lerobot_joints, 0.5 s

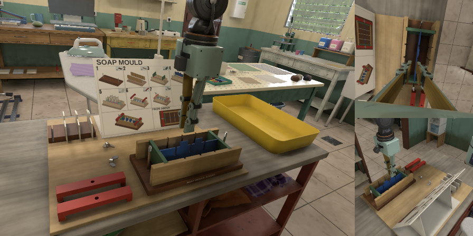R joints 18 47 78 0 54 -17, 904 -284 169, 1 -1 -100, -2 -100 1, 18. Torso joints 155. Camera 562 -785 484, 46 77 -45, 88 -46 13
{"j1.pos": 17.9, "j2.pos": 47.0, "j3.pos": 78.4, "j4.pos": -0.3, "j5.pos": 54.0, "j6.pos": -16.8, "grip.pos": 10, "t1.pos": 154.9}

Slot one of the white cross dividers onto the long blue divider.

{"j1.pos": 14.6, "j2.pos": 37.1, "j3.pos": 98.3, "j4.pos": 0.1, "j5.pos": 44.8, "j6.pos": 13.9, "grip.pos": 10, "t1.pos": 154.8}
